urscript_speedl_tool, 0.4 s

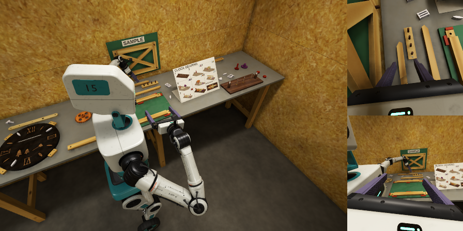R -99 676 669, -46 16 87, 88 21 42, 128. L -383 975 1404, 41 89 17, 43 -2 -90, 62. Base. Camera 1063, -2 73 68, 100 3 0

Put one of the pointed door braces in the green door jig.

speedl(in_tool([0.000, 0.000, 0.000, 0.00, 0.00, 0.00]), a=5) # right
rq_move(0) # right
speedl(in_tool([-0.026, -0.008, 0.052, 0.01, 0.02, 0.01]), a=5) # left
rq_move(125) # left
set_base([0.000, 0.000, 0.000])
